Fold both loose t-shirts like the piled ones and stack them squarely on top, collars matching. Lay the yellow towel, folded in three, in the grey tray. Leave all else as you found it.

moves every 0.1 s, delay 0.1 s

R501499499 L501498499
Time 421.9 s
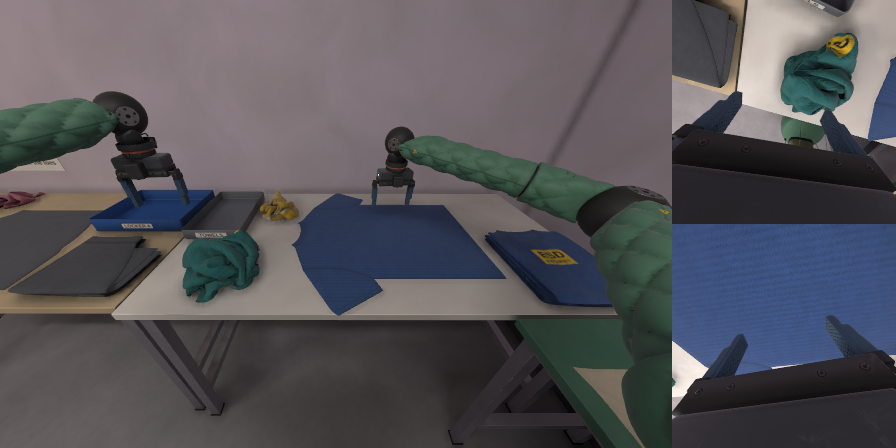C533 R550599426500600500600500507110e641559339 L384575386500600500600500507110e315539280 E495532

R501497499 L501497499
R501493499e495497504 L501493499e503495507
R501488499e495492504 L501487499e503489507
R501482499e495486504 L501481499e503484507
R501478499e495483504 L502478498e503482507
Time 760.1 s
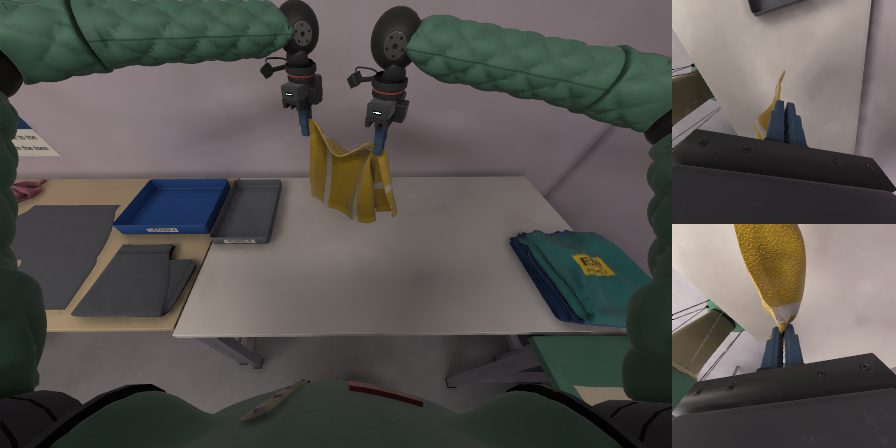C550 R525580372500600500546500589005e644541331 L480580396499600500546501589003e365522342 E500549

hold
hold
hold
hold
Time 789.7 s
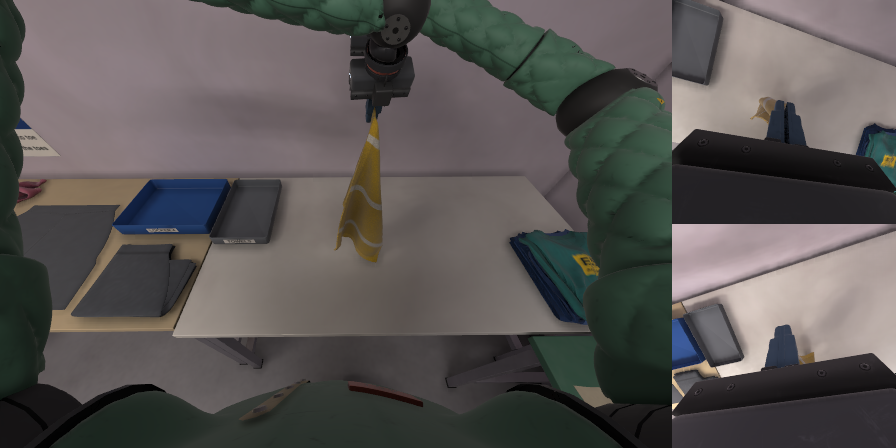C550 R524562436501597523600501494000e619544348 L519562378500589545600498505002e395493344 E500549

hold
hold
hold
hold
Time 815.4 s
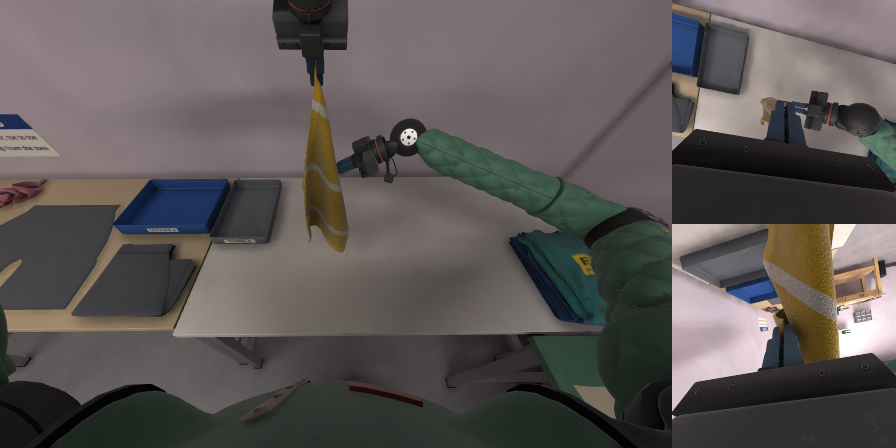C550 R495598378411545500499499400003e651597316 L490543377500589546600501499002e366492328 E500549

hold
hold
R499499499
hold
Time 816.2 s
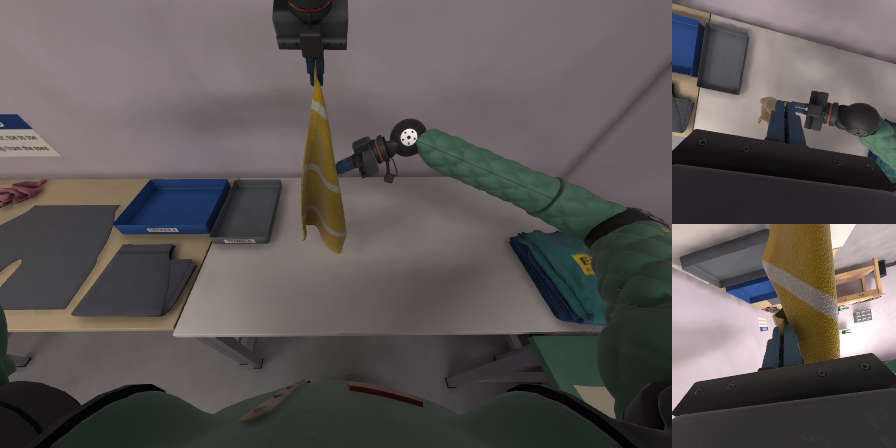C550 R495599378411545500499499400003e651597316 L490543377500589546600501499002e366492328 E500549

hold
hold
hold
hold
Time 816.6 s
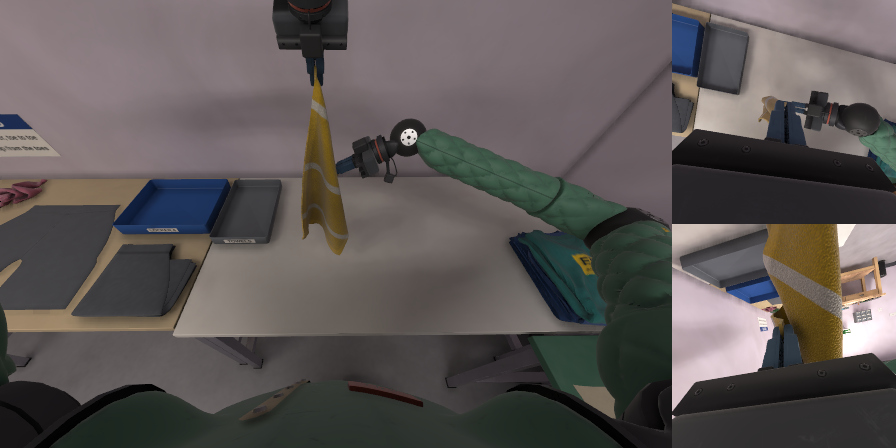C550 R495599378411545500499499400003e651597316 L490543377500589546600501499002e366492328 E500549

hold
hold
hold
hold
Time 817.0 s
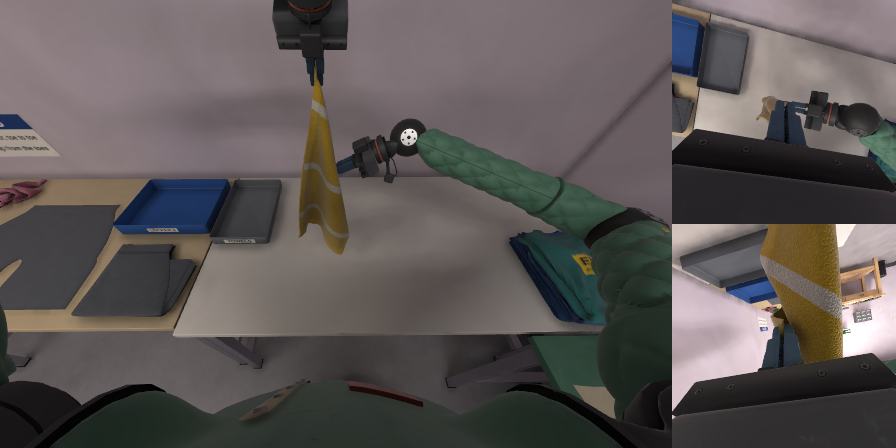C550 R495599378411545500499499400003e651597316 L490543377500589546600501499002e366492328 E500549

hold
hold
hold
hold
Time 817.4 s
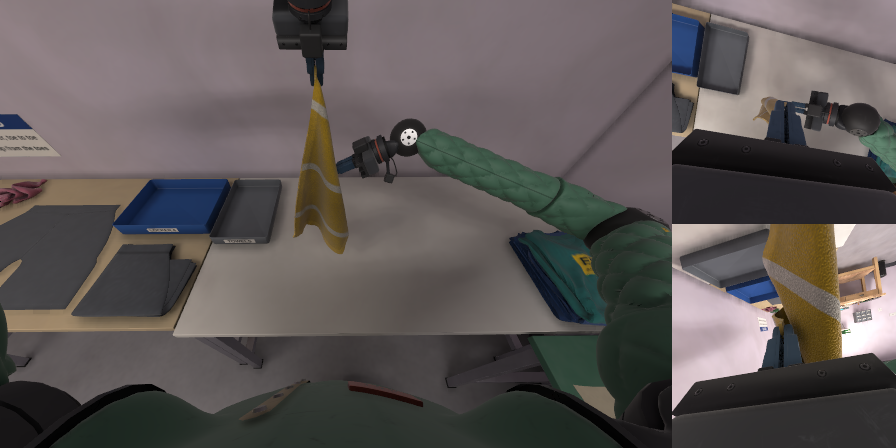C550 R495599378411545500499499400003e651597316 L490543377500589546600501499002e366492328 E500549

hold
hold
hold
hold
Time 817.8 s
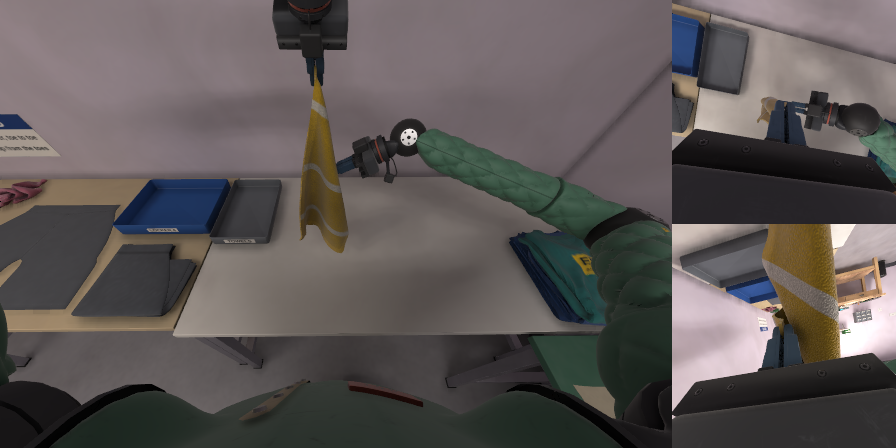C550 R495599378411545500499499400003e651597316 L490543377500589546600501499002e366492328 E500549

hold
hold
hold
hold
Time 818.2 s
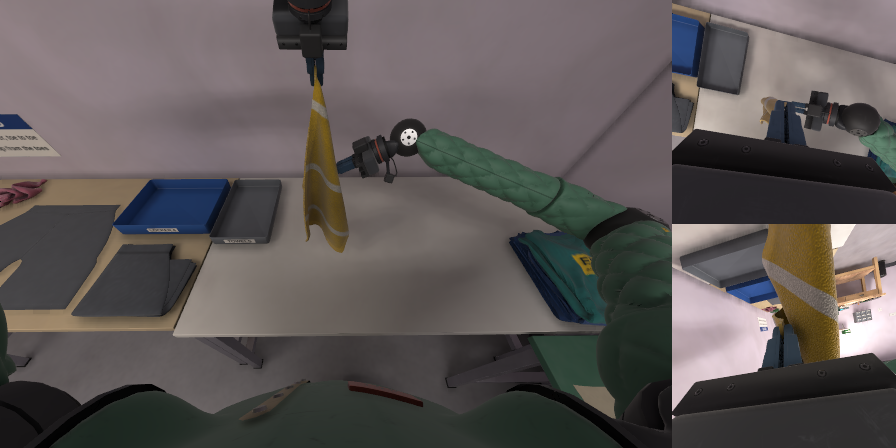C550 R495599378411545500499499400003e651597316 L490543377500589546600501499002e366492328 E500549

R501496506503497498500 L499499500
R504494513506494495500 L499499501501499499500
R505493517506493494500 L498499502
R506494518506493493500 L498500502
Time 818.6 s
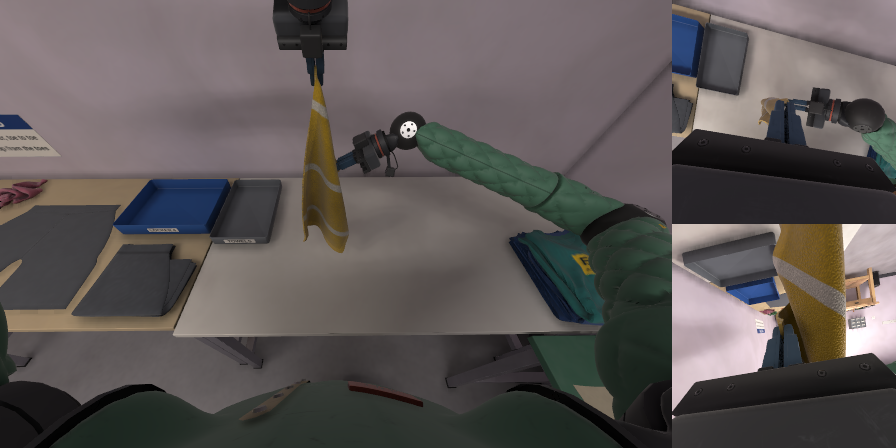C550 R497597384414551497507506400003e649595319 L489543378500589546600500499002e365492328 E500549

R506493518507493493500 L499500502501500500500
R505493517507492494500 L500499501
R505493516507492494500 L499499501
R506493517507492493500 L499499501501499500500
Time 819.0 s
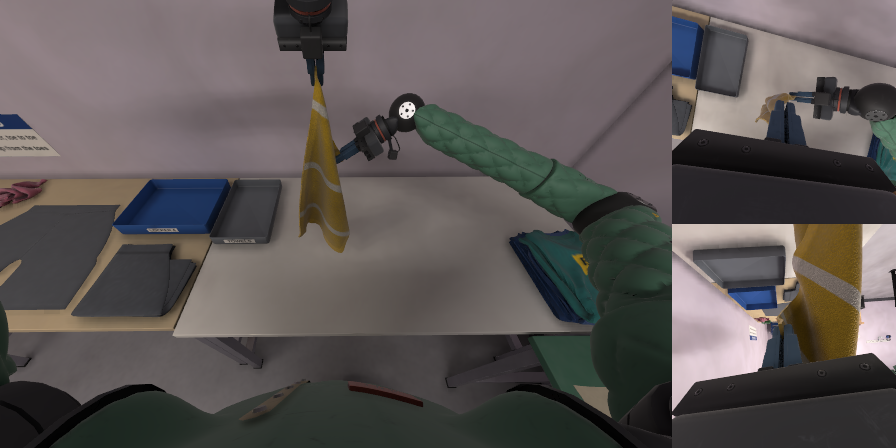C550 R499595390419558493517513402003e645591324 L490543379500588547600500499002e366492328 E500549

R506492519507492493500 L499500502
R505491521508491492500 L499500502502500499500
R505490523509490492500 L499500503
R504490523509490492500 L499500503502500500500
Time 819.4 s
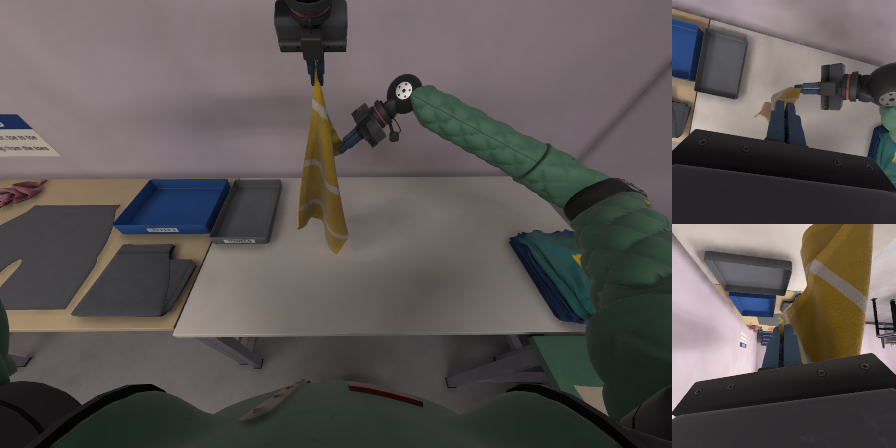C550 R502592400428568490534522408003e640586331 L490544381501587549600499499002e365493329 E500549

R505491523508490491500e479483520 L499500503
R505490522508490491500e480481519 L499500502
R504488521508490492500 L499499502501500500500
R502487520509490492500 L499500502502500500500
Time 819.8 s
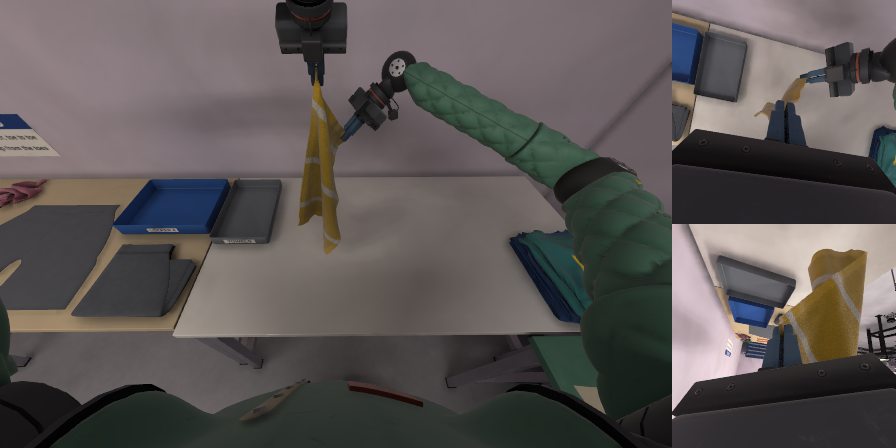C550 R505588410438578488549526417003e634578337 L490544382501586551600500499002e366493329 E500549

R501487520509490492500 L500500502
R501486519508490492500 L499500502502499500500
R501486520508490491500 L500499503
R500486519508490491500 L500499503
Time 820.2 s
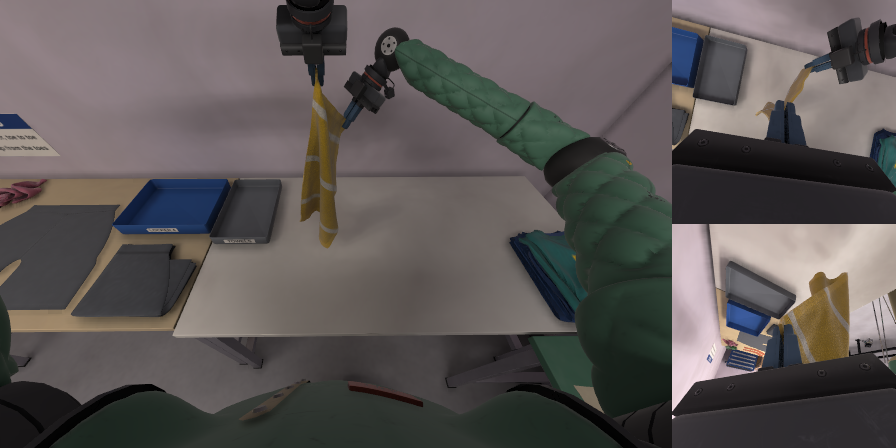C550 R505583418448585489562528427003e626570344 L490545384500585552600500499002e366494329 E500549

R498485519509490492500 L500499503501500500500
R497484517509490492500 L499500502502500500500e501503503
R497483517509490492500 L499500502502500499500
R496482517509490492500 L500499502502500499500
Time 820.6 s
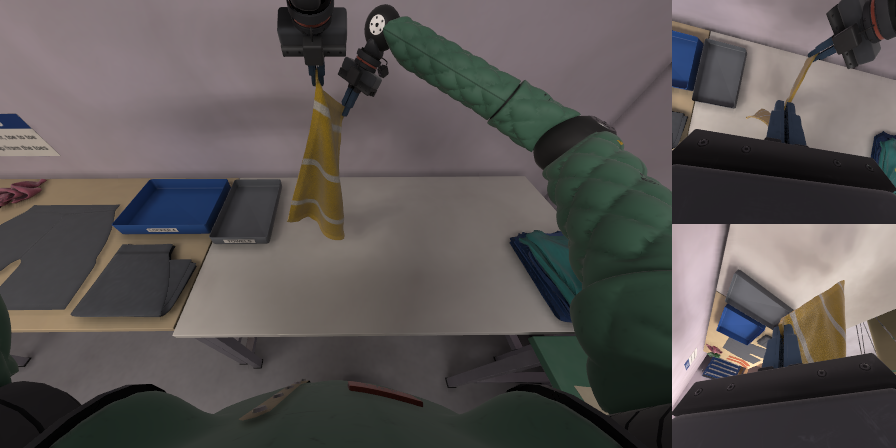C550 R505577426460591493575528440003e618561349 L490546386501584554600500499002e366494329 E500549

R496484517508490491500 L500499502
R495483517508490491500e472479512 L501500503501500500500
R494482516509490492500e473479511 L500500503501500500500
R493481514509490492500e473480510 L500500502502499501500
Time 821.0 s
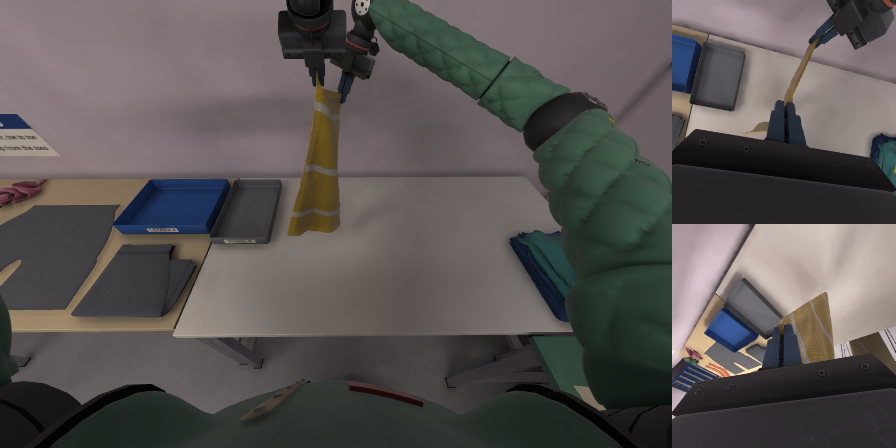C550 R503571433472596498586525455003e610552353 L490546388501583556600499499002e366494329 E500549

R492481513509490492500e473481509 L500499501
R492478513509490492500 L501498502501500500500
R492479513509490492500 L501499502501500500500
R491480513509490491500 L500500502501500500500
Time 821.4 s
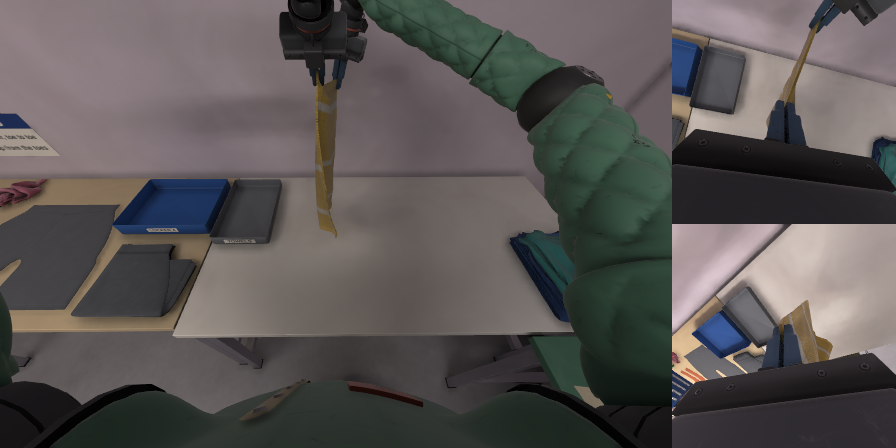C550 R499562440484598508594518472003e602543355 L490547389501582558600500500002e367494330 E500549

R491479511508490491500 L501499502501500500500
R490478509508490492500 L501499502501500500500
R489478507509490492500 L501499501501500500500
R489477507509490492500 L501499501501500500500
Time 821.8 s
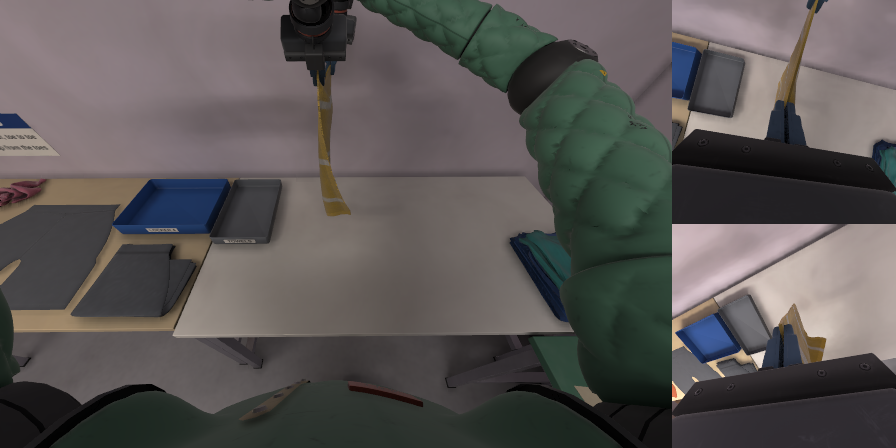C550 R495555443493599515598509485003e594535357 L490547391501581559600499499002e367495330 E500549

R489477507509489492500 L501499501501500500500
R490478507508490492500e476483502 L501499501501500500500
R495486505506494495500e482489502
R499492502
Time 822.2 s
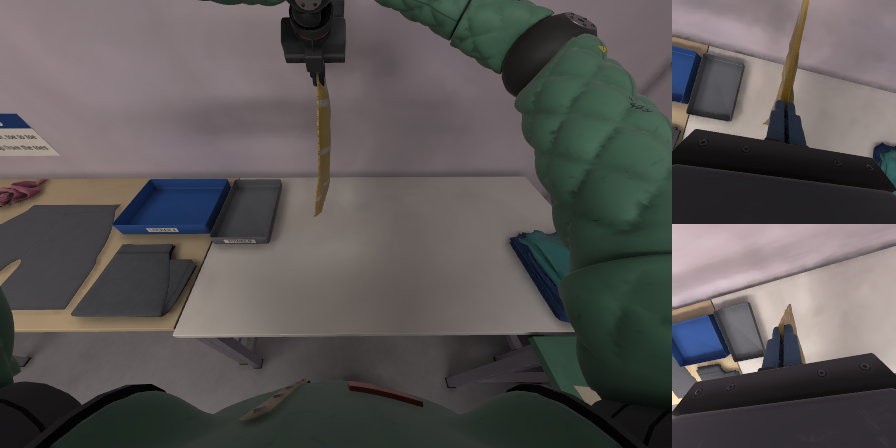C550 R491547446501597525600500498003e587527357 L490548393501579561600499499002e367496330 E500549

hold
hold
R502499500
hold
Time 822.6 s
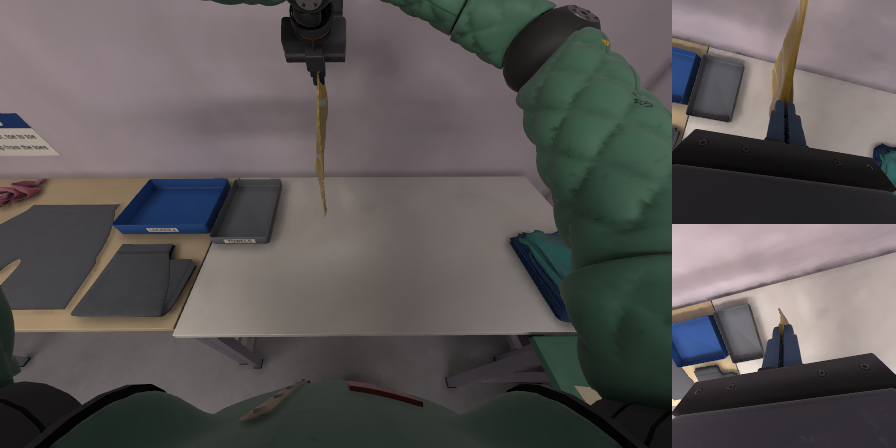C550 R491547446501597525600500499003e587526357 L490547393501579561600499499002e367496330 E500549

L501498496
hold
R502499501 L502498498
R502499503 L503498501
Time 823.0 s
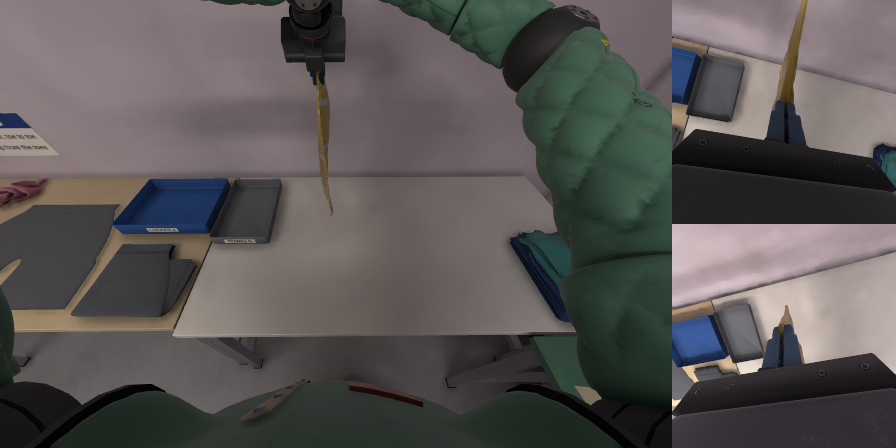C550 R491547447501597525600500499003e587527357 L490547393501579561600499499002e367496331 E500549

R502500505 L503498504
R502500505 L502498505498500501500
R502500505500500501500 L502499505
R502499504 L502499505e505503506
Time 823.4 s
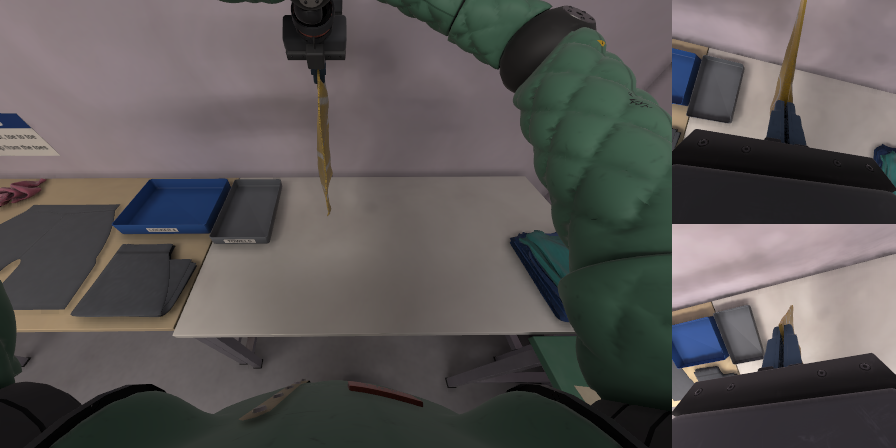C550 R491547448500597525600500499003e586527357 L490547396500580560600500499002e368496332 E500549

R502499502 L502498503
hold
hold
hold
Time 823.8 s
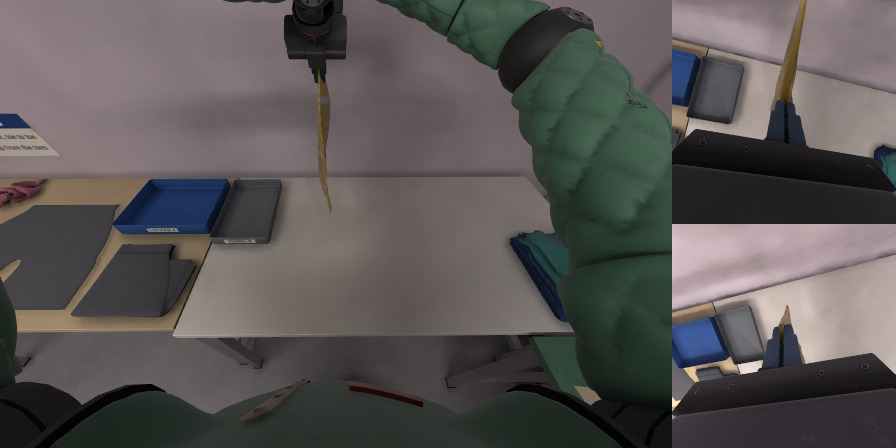C550 R491548449500597525600500499003e586527357 L490548397500580560600500499002e369496332 E500549

hold
hold
hold
hold
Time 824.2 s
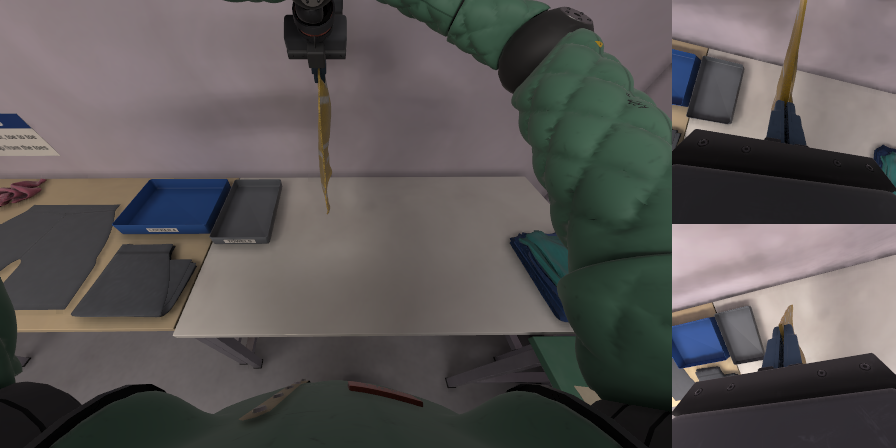C550 R491548449500597525600500499003e586527357 L490548397500580560600500499002e369496332 E500549

hold
hold
R502499499
L503498497 B500501500
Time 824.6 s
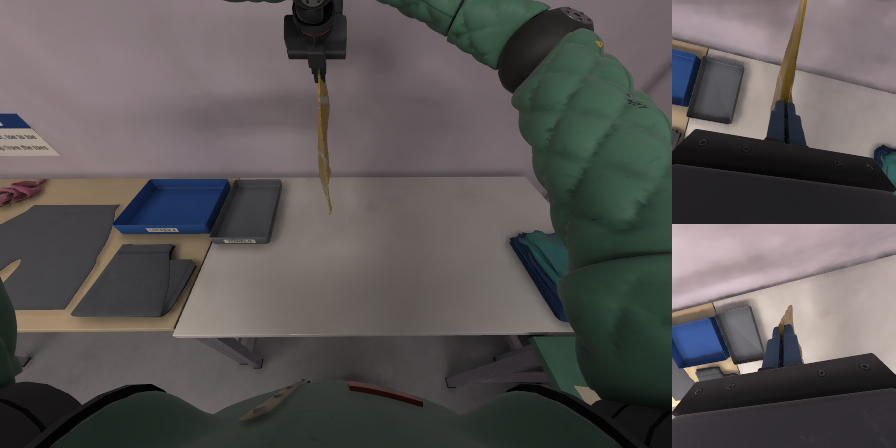C550 R491548449500597525600500499003e586527357 L490548397500580560600500499002e369496332 E500549

R504499499 L504498498 B500502500
R505499499 L505499498 B500503500
R506499499 L505499498 B500504500
R506500499 L507498497 B500505500
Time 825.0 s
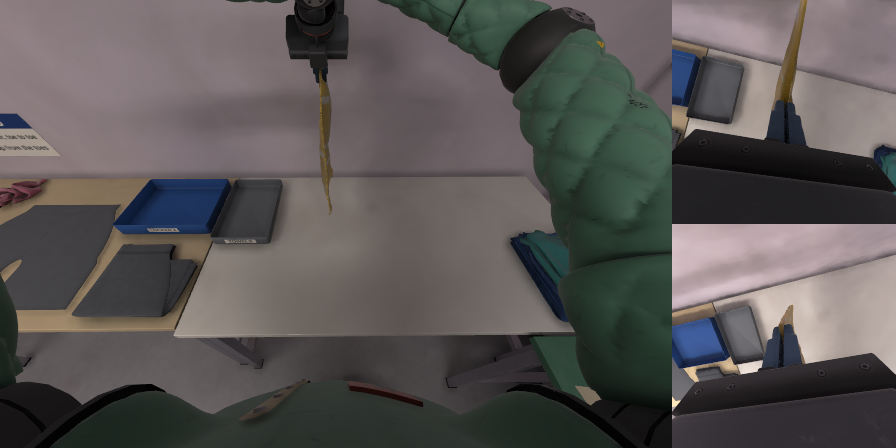C550 R492547449500597525600500499003e586527357 L491548398500580560600500499002e370496332 E500549

R508500498 L508498497 B500506500
R509499498 L509498497 B500507500
R510499499 L510498498 B500508500
R511499499 L511498498 B500510501
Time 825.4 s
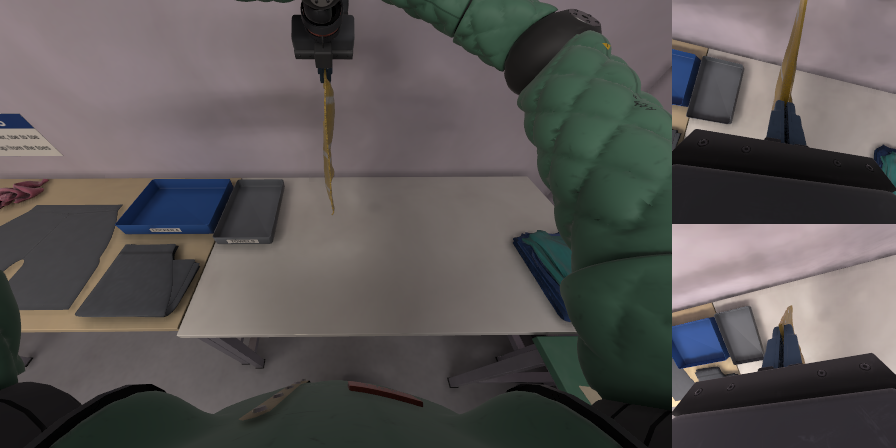C550 R495548449500597525600500499003e590528357 L495548397500580560600500499002e373495334 E500549

R512499499 L512499498 B500510501
R512499499 L513499497 B500511500
R514500499 L514498498 B500512500
R515500499 L515498498e515501509 B500513500
